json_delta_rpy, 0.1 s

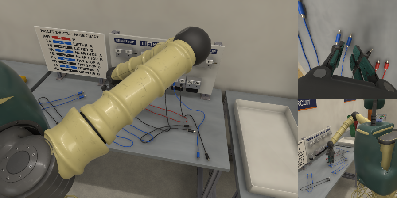R 612 81 844, 1 6 -100, 100 -9 0, 28. Base. Camera 3 -553 1665, 63 43 -65, 59 -81 3

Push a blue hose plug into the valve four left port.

{"arm": {"position": {"x": 0.0, "y": 0.0, "z": -6.9}}}
